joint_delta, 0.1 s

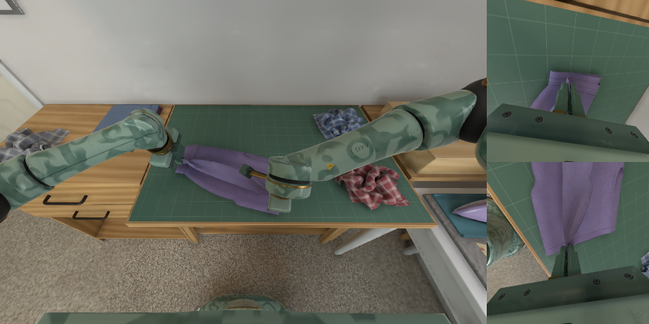R joints 101 24 -116 126 -150 93 0, 409 -91 864, 34 -5 -94, 93 -14 35, 3. L joints 66 45 -70 104 80 -92 -16, 543 215 851, 34 -6 -94, 93 -15 34, 4. Torso joints 294. Base. Head 0 52. Camera 159 0 1323, 62 0 -78, 0 -100 0

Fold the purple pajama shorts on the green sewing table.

R494501501498495501497498 L497499500498495504498497 T502 B500500500 E500500
